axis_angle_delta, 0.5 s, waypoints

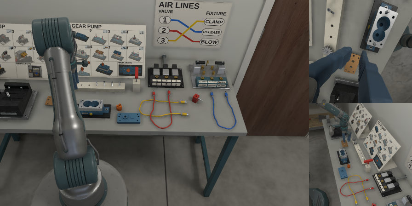R 502 276 983, 0 -1 -100, -95 -30 1, 23. Camera -329 -312 1928, 66 14 -73, 27 -96 6

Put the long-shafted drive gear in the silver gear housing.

position: 7.4 15.1 -1.5; rotation: 0.98 0.22 -0.03 0.6
